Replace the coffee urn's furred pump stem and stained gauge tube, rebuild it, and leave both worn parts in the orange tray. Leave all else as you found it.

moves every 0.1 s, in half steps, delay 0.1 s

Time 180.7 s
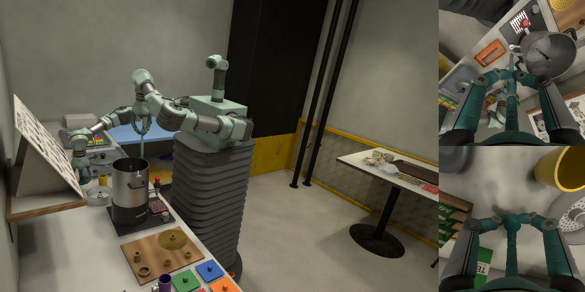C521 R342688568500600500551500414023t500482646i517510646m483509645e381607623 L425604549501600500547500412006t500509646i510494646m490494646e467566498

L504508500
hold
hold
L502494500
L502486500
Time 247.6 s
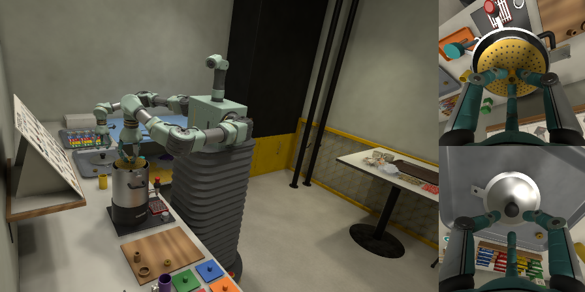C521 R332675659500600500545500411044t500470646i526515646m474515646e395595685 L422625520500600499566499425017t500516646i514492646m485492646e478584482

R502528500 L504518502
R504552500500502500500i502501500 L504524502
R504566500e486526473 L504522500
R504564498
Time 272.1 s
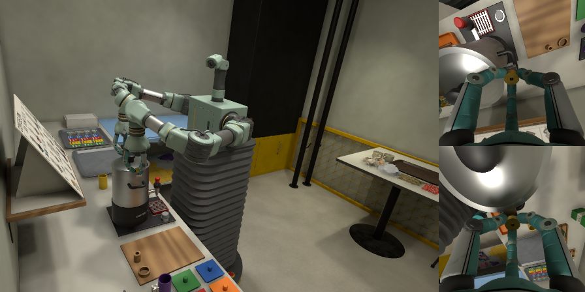C521 R408626541498600499409499541020t500483646i517508646m486509646e384567607 L435625499504600501559498420020t500518646i515491646m485491646e496579470

R502500502500658502500i479490488m518490490e497536488 L502498502500656500500
R502500502500660500500 L504496502500658500500
R500500502500660500500 L504496502500660500500
R500500502500660500500 L504496500500660500500
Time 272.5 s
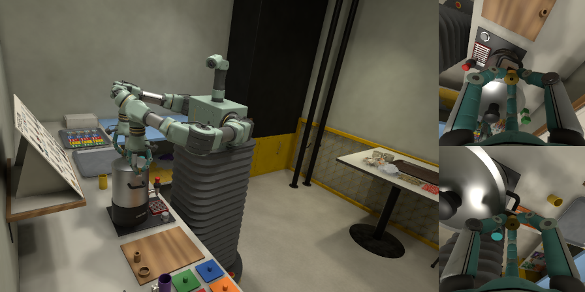C521 R408626541498600501473499596020t500482646i517508646m486509646e383572606 L435625499503600498477498403020t500518646i515491646m484491646e497573470

R500500504500660500500 L504496500500660502500e508478499
R500500504500660500500 L504498500500660502500
R502500504502660500500e499548488 L504498500500660500500
R502500504502660500500 L504498500500658500500
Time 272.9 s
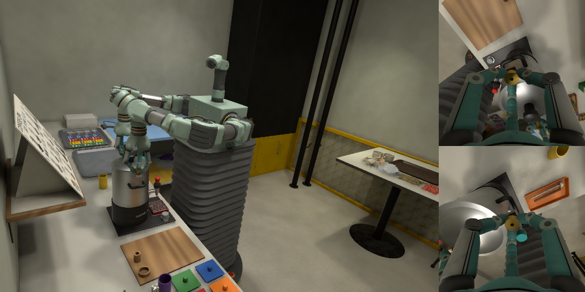C521 R408626541499600501557499582020t500482646i516509646m485509646e383578605 L435625499500600497410498457020t500518646i515491646m484491646e499569470

R502500506502660500500 L504498500498658500500
R502500506502660500500 L502496500500658502500
R502500506502660500500 L502496500500660502500
R504500506502660500500 L502496498500660502500t501486493i480513487m518506491
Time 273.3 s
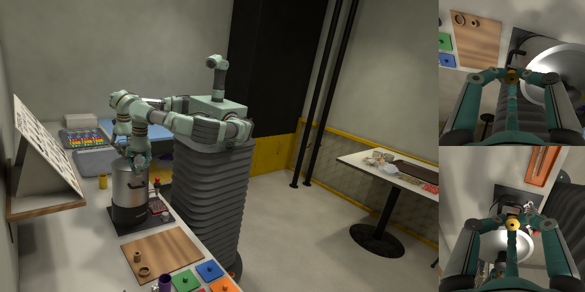C521 R407626541501600502600499507020t500482646i516509646m485509646e383585603 L435626499497600498409498542020t500518646i515491646m484491646e501565470

R504500506500660500500 L502496498500660502500
R504500506500656500500 L502496498498656500500
R506500506500650498500 L502496500498650500500
R506500504500640498500e502522498 L502498500500638500500
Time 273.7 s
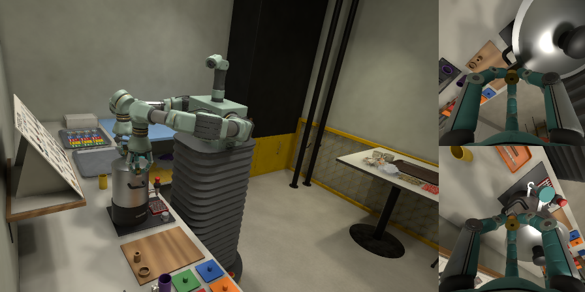C521 R407626541502600500569499427020t500483646i516509646m485509647e383591603 L435626499497600501475498597020t500518646i515491646m485491646e502562470

R506500504502626498500e500502500 L500498500500624502500t501486493i481512488m518507491
R506500504502590500500 L502498500500590502500
L502496500500552502500
R506500504500520500500 Lt501487494i482511489m516506492
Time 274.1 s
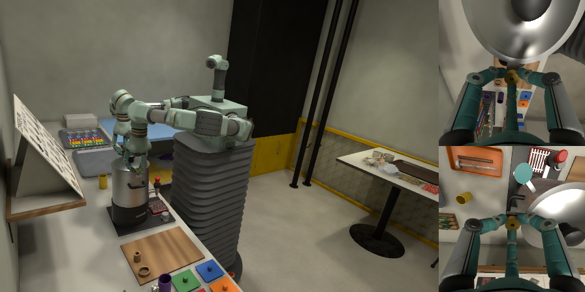C521 R407626541502600499511499401020t500483646i516509646m485509647e383591603 L435626499498600503538498592020t500518646i516491646m485491646e502560471

L502496500500506500500t501490496i486508492m511504495
Lt501490496
Rm519489489 Lt501488495i482510490m513505494
Rt500509496i487493493m512493494 L502498502t501493497i489506495m508503497
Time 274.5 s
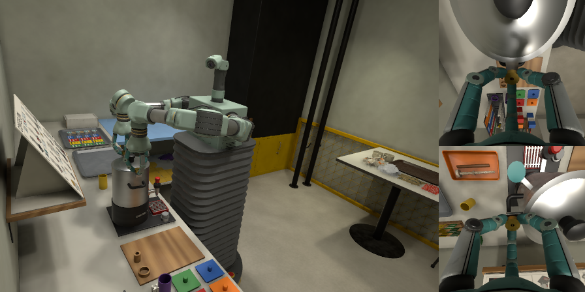C521 R407626541502600498505498400020t500483646i516509646m485509647e383592603 L435626499498600503543498590020t500519646i516491646m485491646e502560471

R506500502500496498500t500501499i498499499m502499499e500496500 L502498502500498500500t500499499i498501499m501500499
R506500502500482498500t500499500i501500500m499501500e498486504 L502498502500484500500t500501500i501499500m499499500
R504500502500452500500t500497500i502501500m499501500 L502498502500452500500t500502500i502499500m498499500
R504500502500416500500t500497500i503501500m498502500 L502498502500416500500t500503500i503498500m497498500e498516496
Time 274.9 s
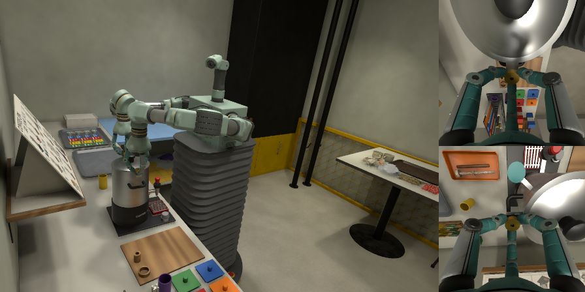C521 R407626541502600498509498400023t500481646i517510646m482510647e383590604 L435626499498600503540498592024t500520646i517490646m483490646e502560471

R504500502500382500500t500495500i505502500m496503500 L502498502500384500500t500503500
R502498502500360500500t500495500m496503499 L502498502500362500500t500503500
R502494500500350500500m497502499 L502496502500350500500i502499500m498499500
R500494500500346500500 L502498502500346500500m498499500
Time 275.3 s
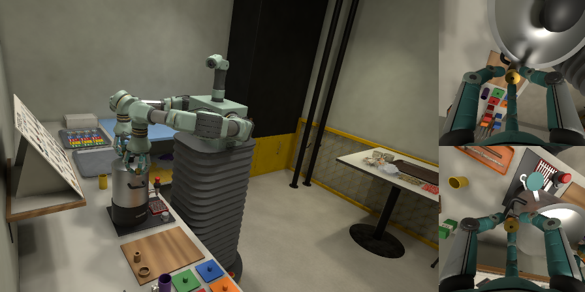C521 R408627541502600500567499426033t500476646i521512646m478512647e382584605 L435626499497600501478498597030t500524646i520489646m481489646e502563470

R502496500500344500500 L502498502500344500500i502499500m498499500
R502496502500344500500 L502500502500344500500
R502496502500344500500 L502498502500344500500
R502496502500344500500m501500500 L502498502500344500500t500501500
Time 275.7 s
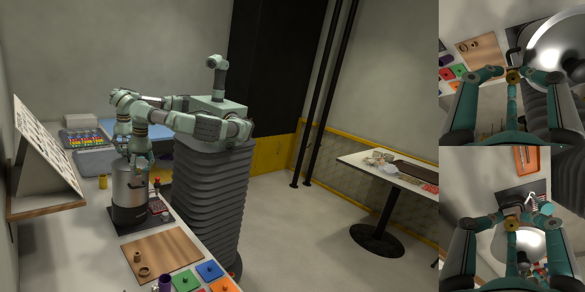C521 R408627541501600502600499503035t500475646i522512646m477513646e383576605 L435626499497600498411498546033t500525646i522488646m479488646e501565470

R502498502500344500500 L500498502500344500500
R502498502500344500500 L500498502500344500500e480530504
R502496502498346500500 L502498502500344498500
R502496502500346500500 L502498502500344498500
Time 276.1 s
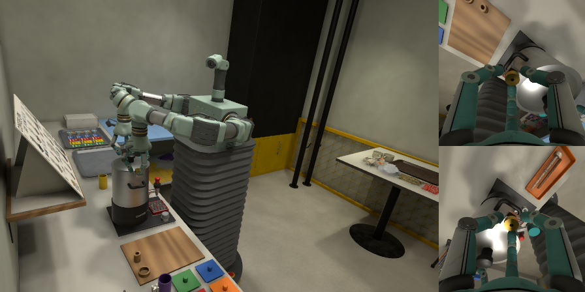C521 R408627541499600503562498578035t500475646i522512646m478513646e384569605 L435626499499600497407498462034t500526646i522488646m479488646e499569470

R502496502500344500500 L502498502500344500500
R500496502500344500500 L500498502498344500500
R502496502500344500500 L502498502500344500500
R502496502500344500500 L502498502500346500500
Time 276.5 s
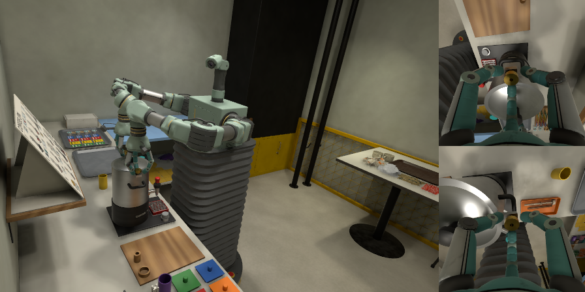C521 R408626541498600501481498598035t500475646i522512646m478513646e385564606 L435626498502600497469498405034t500526646i522488646m479488646e497574470

R502498502500344500500e502488504 L502498500500346500500e488544499
R500498502500344500500 L502498500500344500500
R500498502500344498500 L502498500500344500500
R500496502500344500500 L502498502500344500500
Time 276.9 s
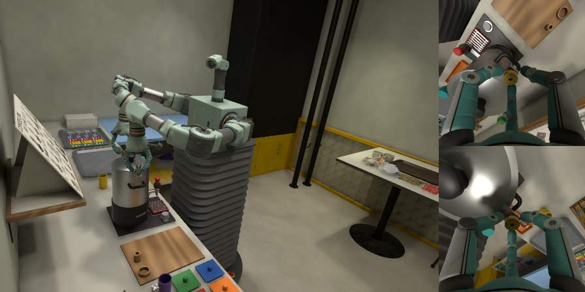C521 R408626541498600499413498549035t500475646i522512646m478513646e385562608 L435626498503600500552499415034t500526646i522488646m479488646e496581470

R502496502500344500500 L502498502500344498500
R502496502500350500500 L502498502500350498500
R502498502500364500500 L502498500500364500500
R500496500500390500500 L502498500500390500500
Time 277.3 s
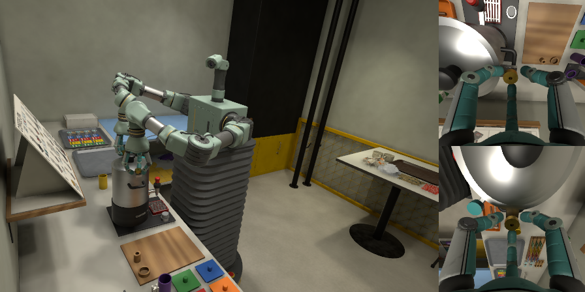C521 R408626541499600498406499466035t500475646i522512646m478513646e386559609 L435626498503600503599498484034t500526646i522488646m479488646e496587470

R502498502500430500500 L502498502500430500500
hold
hold
hold
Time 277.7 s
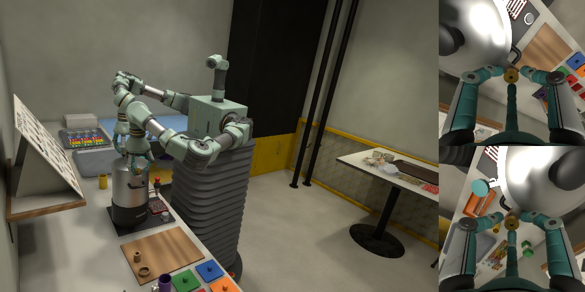C521 R408626541500600498426499433035t500475646i522512646m478513646e386558609 L435626498501600504597498523034t500526646i522488646m479488646e495589470

L502498502
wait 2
R500496502t500506500i495497500m505497500 Lt500494500i495503500m504502500
R500494502t500501500i498499500m501499500 Lt500490500i492504500
R500494502500502500500t500506498i492496497m507495497 L502498504500502500500t500495500i496502500
